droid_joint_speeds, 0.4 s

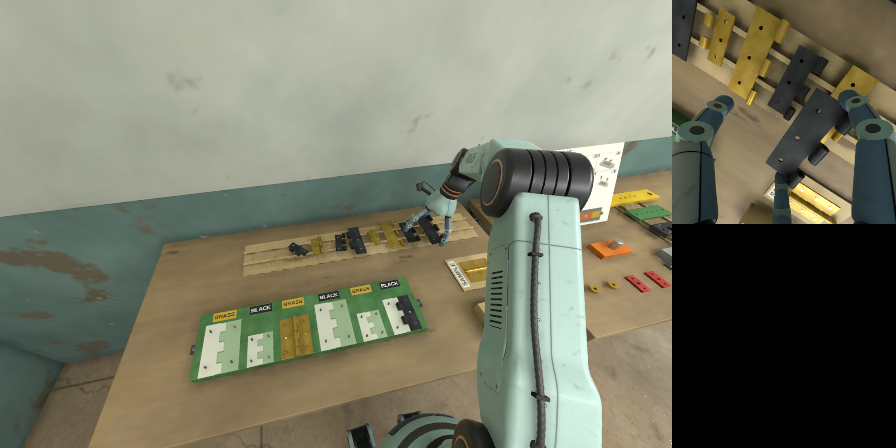R joints 27 46 69 17 65 55, 548 -221 931, 1 24 -97, -1 -97 -24, 133, tips 0 -71 150, 68 35 148, -68 34 148. Torso joints 285. Base. Head -12 46. Camera 51 194 1538, 68 -14 -72, -20 -98 0

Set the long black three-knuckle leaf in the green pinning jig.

[-0.29, -0.54, 1.05, 0.14, -0.55, 0.07, 0.17, 0.000, 0.000, 0.000, 0.000, 0.000, 0.000, 0.000, 0.000, 0.000, 0.000, 0.000, 0.000, 0.000, 0.00, 0.00]
